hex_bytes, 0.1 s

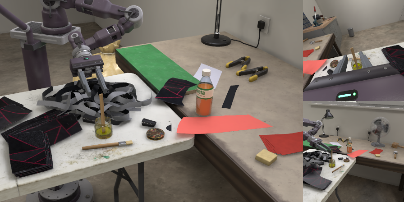R -187 587 1152, 37 40 -83, -91 0 -41, 44. Camera 742, 0 48 88, 100 0 0

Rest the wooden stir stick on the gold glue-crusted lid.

8007F8820800800800992
